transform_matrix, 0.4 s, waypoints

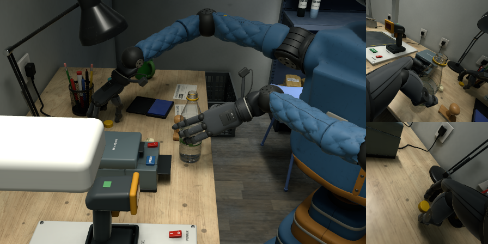R 516 -632 16, 0 0 -100, 96 -28 0, 45, tips 17 16 124, 26 77 125, 6 78 124, -13 40 67. L 441 -327 122, 6 -82 -57, -100 -7 0, 73, tips 17 -5 124, 28 -100 126, 6 -90 125, -16 -89 121. Camera 1076 268 673, -60 -60 -53, -72 70 2
right matrix: 0.280 0.960 -0.003 0.516 0.960 -0.280 -0.002 -0.632 -0.003 -0.002 -1.000 0.016; gripper: 0.045; thumb: 0.017 0.016 0.124; index: 0.026 0.077 0.125; middle: 0.006 0.078 0.124; ring: -0.013 0.040 0.067
left matrix: 0.041 -0.998 0.055 0.441 -0.572 -0.069 -0.817 -0.327 0.819 0.002 -0.574 0.122; gripper: 0.073; thumb: 0.017 -0.005 0.124; index: 0.028 -0.100 0.126; middle: 0.006 -0.090 0.125; ring: -0.016 -0.089 0.121

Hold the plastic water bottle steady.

right matrix: 0.279 0.960 -0.007 0.516 0.960 -0.279 -0.002 -0.632 -0.004 -0.006 -1.000 0.015; gripper: 0.046; index: 0.027 0.078 0.125
left matrix: 0.042 -0.998 0.054 0.441 -0.573 -0.069 -0.817 -0.328 0.818 0.003 -0.575 0.121; gripper: 0.064; thumb: 0.017 -0.012 0.124; index: 0.029 -0.103 0.125; middle: 0.006 -0.082 0.125; ring: -0.016 -0.081 0.121
